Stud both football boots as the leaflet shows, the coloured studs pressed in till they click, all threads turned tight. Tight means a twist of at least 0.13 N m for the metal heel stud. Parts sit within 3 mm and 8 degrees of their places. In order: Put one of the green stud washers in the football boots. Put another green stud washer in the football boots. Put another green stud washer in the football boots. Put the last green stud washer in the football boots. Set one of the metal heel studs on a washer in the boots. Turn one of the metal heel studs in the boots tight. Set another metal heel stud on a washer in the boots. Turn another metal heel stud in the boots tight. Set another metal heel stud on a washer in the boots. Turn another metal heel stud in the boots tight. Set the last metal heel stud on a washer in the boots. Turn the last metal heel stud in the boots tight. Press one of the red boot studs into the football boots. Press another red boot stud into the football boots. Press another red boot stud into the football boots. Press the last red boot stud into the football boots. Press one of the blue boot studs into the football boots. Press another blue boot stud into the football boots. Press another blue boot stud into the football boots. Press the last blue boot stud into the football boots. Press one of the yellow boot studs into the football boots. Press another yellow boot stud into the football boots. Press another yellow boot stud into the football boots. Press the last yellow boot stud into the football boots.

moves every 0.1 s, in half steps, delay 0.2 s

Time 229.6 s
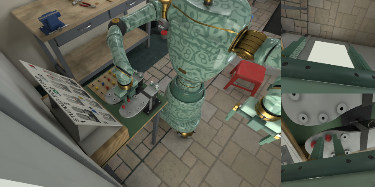C555 R481672360501600500568499573024e467615432 L586632304500600500569500428110e654596324

R498464504
R485448526
R471446551500500500504
R456464575
R447488586
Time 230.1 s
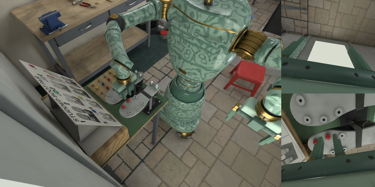C555 R479664364500600500568500573026e466611434 L586633304500600500569500428110e653596324

R443502591
R444508593
R445512595
R444518593
R447532586
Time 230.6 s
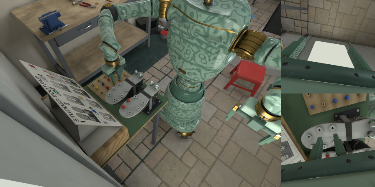C555 R465662387500600499568500573028e455610457 L586633304500600500569500428110e654596324

R452548580
R456564572
R461574566
R465582560
R467582556
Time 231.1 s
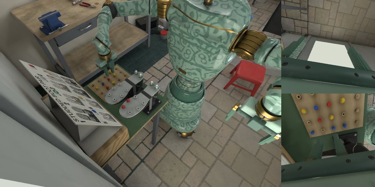C555 R451674408501600500568500573028e453616479 L586632304500600500569500428110e654596324

R471574551
R474562542
R483544527
R492530516
R498512507
